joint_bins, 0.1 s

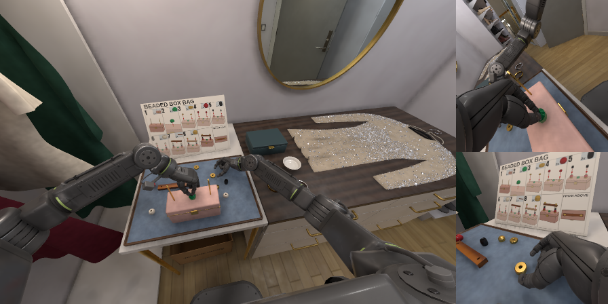R joints 37 25 -47 73 75 -37 19, 591 -42 879, -13 71 -70, 98 18 0, 25, tips 13 13 105, 13 65 105, 5 37 63, -8 34 56, -18 33 50. L joints 61 42 -71 105 96 -67 -33, 433 65 979, -14 0 -99, 0 100 0, 0, tips 13 -31 104, 14 -43 105, 6 -37 62, -8 -34 55, -18 -33 50. Torso joints 791. Base. Camera 135 -14 1464, 70 -12 -71, -17 -98 0

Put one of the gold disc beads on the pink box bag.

128 127 128 127 128 129 128 79 128 128 128 128 128 128 128 128 128 128 128 128 128 128 128 127 128 128 127 128 129 127 0 128 127 128 128 128 128 128 128 128 128 128 128 128 128 128 128 128 128 128
